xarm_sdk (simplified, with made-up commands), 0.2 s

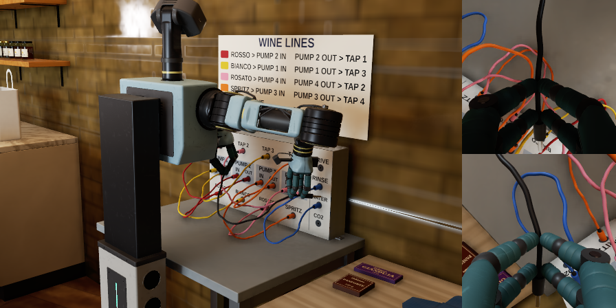R 344 -252 191, 5 17 -98, 54 83 17, 0, tips 19 -8 132, 19 9 132, -19 9 131, -19 -9 131. L 243 -25 244, 12 -6 -99, -58 80 -12, 0, tips 19 6 132, 19 -9 132, -19 -8 131, -19 10 131. Base. Camera -906 -1302 663, 66 72 -21, 74 -68 1
right.set_servo_cartesian([344.2, -252.1, 190.8, 170.0, -3.0, 147.5])
right.set_gripper_position(1)
right.move_thumb(19.0, -7.5, 132.0)
right.move_index(18.6, 8.8, 131.7)
right.move_middle(-18.6, 9.4, 131.4)
right.move_ring(-18.6, -9.4, 131.0)
left.set_servo_cartesian([243.0, -25.3, 244.4, -173.1, 3.5, -143.5])
left.set_gripper_position(0)
left.move_thumb(19.1, 5.5, 131.6)
left.move_index(18.6, -8.6, 132.2)
left.move_middle(-18.6, -8.3, 131.2)
left.move_ring(-18.6, 9.9, 131.5)
base.move(0.0, 0.0, 0.0)

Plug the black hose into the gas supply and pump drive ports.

right.set_servo_cartesian([355.5, -272.8, 178.4, 159.9, -2.6, 155.0])
right.set_gripper_position(0)
right.move_thumb(19.0, 6.0, 125.2)
right.move_index(18.6, -9.5, 122.4)
right.move_middle(-18.6, -7.5, 122.5)
right.move_ring(-18.6, 6.4, 123.1)
left.set_servo_cartesian([250.4, -61.2, 259.4, -169.8, 3.2, -149.9])
left.move_thumb(18.1, -1.9, 128.2)
left.move_index(18.6, 2.3, 127.2)
left.move_middle(-18.6, -0.3, 127.2)
left.move_ring(-18.6, 0.9, 127.5)
